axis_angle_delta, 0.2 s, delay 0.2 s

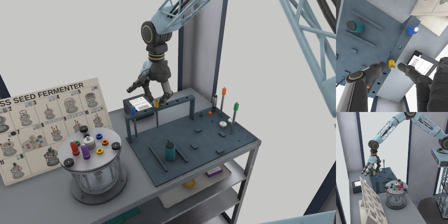R 808 210 183, 3 4 -100, 70 71 5, 30, tips 0 -28 176, 30 122 159, 0 25 178, -30 123 159. Camera 2 285 690, 81 -12 -58, -16 -99 -1

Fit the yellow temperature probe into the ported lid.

position: 0.0 0.0 -0.5; rotation: 0.05 -0.92 0.40 0.1; gripper: 3.0; thumb: 0.0 0.0 0.0; index: 0.0 0.3 -0.3; middle: 0.0 0.0 0.0; ring: 0.0 0.3 -0.3
